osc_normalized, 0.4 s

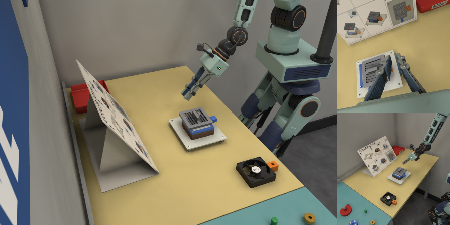R 497 189 123, 66 10 -74, 15 -99 0, 17. Base. Camera 725 1173 741, -12 -81 -57, -99 16 -2

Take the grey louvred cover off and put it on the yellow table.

[-0.094, 0.399, 0.039, -0.084, -0.017, 0.080, 0.01, 0.000, 0.000, 0.000]
